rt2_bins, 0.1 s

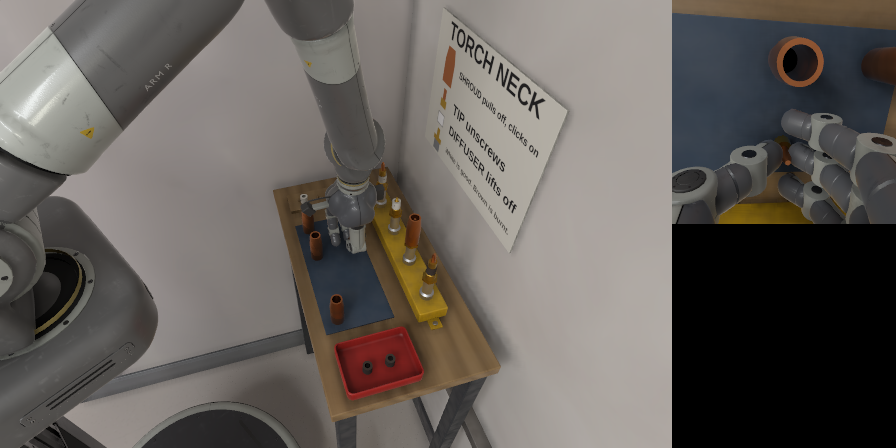R 575 -3 897, 4 9 -99, 49 87 10, 3, tips 0 -13 175, 30 7 176, 0 13 179, -30 6 176. Base. Camera 126 -442 1611, 47 50 -73, 71 -71 -3

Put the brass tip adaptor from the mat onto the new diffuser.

0 128 128 136 128 128 129 255 128 128 128 128 128 128 128 128 128 128 128 128 128 128 128
